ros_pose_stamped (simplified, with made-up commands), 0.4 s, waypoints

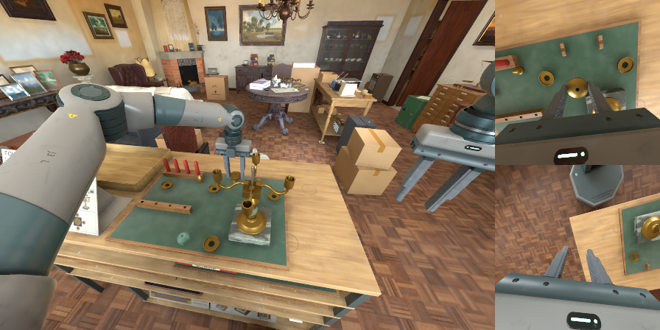R 416 -378 1148, 0 0 -100, 49 87 0, 46. L 681 77 981, 1 0 -100, -15 -99 0, 50. Base. Camera 142 2 1444, 80 3 -60, 4 -100 0
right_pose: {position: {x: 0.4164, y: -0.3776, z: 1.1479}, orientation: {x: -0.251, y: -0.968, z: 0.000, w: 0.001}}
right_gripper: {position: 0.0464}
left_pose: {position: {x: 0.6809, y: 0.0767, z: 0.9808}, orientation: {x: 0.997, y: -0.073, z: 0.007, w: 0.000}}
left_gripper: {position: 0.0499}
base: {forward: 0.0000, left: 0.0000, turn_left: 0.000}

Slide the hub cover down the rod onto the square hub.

right_pose: {position: {x: 0.4170, y: -0.3778, z: 1.1476}, orientation: {x: -0.251, y: -0.968, z: 0.001, w: 0.001}}
left_pose: {position: {x: 0.6029, y: 0.0899, z: 1.1408}, orientation: {x: 0.970, y: -0.242, z: 0.005, w: 0.002}}
left_gripper: {position: 0.0400}
base: {forward: 0.0000, left: 0.0002, turn_left: 0.000}
